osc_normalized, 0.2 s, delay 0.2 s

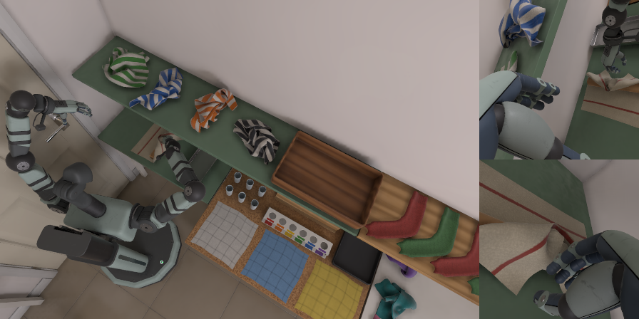R 480 -163 70, 3 4 -100, 79 61 5, 20, tips 13 24 104, 18 56 105, 3 56 105, -10 57 102. L 347 103 462, 6 5 -100, -66 76 0, 81, tips 13 10 103, 18 -89 104, 3 -90 105, -11 -90 102. Base. Camera -144 -602 1431, 42 3 -91, 19 -98 6

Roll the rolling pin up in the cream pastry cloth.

[-0.007, 0.012, -0.015, -0.008, 0.015, -0.220, 0.45, 0.000, 0.000, 0.000, 0.000, 0.000, 0.000, 0.000, 0.000, 0.000, 0.000, 0.000, 0.000, 0.000, 0.000, 0.000, 0.000, 0.000, 0.000, -1.00, 0.000, 0.000, 0.000, 0.000, 0.000, 0.000, 0.000, 0.000, 0.000, 0.000, 0.000, 0.000, 0.000, 0.000, 0.000]
